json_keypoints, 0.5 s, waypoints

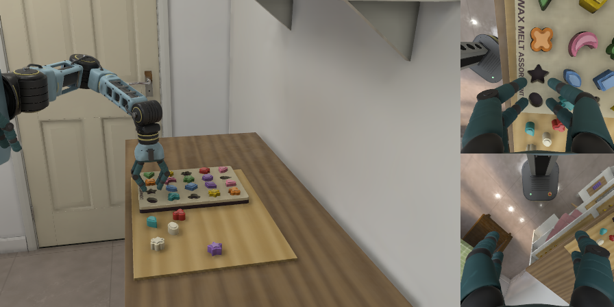R 283 -37 1220, 0 0 -100, 0 100 0, 112, tips 19 -66 131, 19 66 131, -19 66 131, -19 -66 131. L 285 447 963, 2 -2 -100, 69 72 0, 30, tips 18 23 131, 19 -23 131, -19 -22 131, -19 22 131. Base. Camera 1051 -463 1513, -45 82 -36, 87 48 2
{"right": {"points": [283.0, -37.2, 1340.4, 282.7, -103.2, 1220.5, 282.8, 28.5, 1220.2], "thumb": [18.6, -65.8, 131.2], "index": [18.6, 65.7, 131.2], "middle": [-18.6, 65.7, 131.2], "ring": [-18.6, -65.7, 131.2]}, "left": {"points": [281.8, 450.4, 1083.0, 302.0, 465.5, 963.0, 267.2, 429.4, 963.1], "thumb": [18.1, 23.3, 131.1], "index": [18.6, -23.0, 131.0], "middle": [-18.6, -22.3, 130.9], "ring": [-18.6, 22.3, 130.6]}, "base": [0.0, 0.0, 0.000]}

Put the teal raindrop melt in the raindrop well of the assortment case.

{"right": {"points": [283.1, -37.2, 1340.4, 282.8, -103.3, 1220.5, 282.8, 28.4, 1220.3]}, "left": {"points": [372.6, 338.3, 1074.8, 401.9, 345.0, 955.8, 366.4, 308.1, 956.0], "thumb": [19.1, 23.3, 131.1], "index": [18.6, -24.0, 131.1], "middle": [-18.6, -22.6, 130.5], "ring": [-18.6, 23.6, 130.8]}, "base": [-0.1, 0.1, 0.000]}
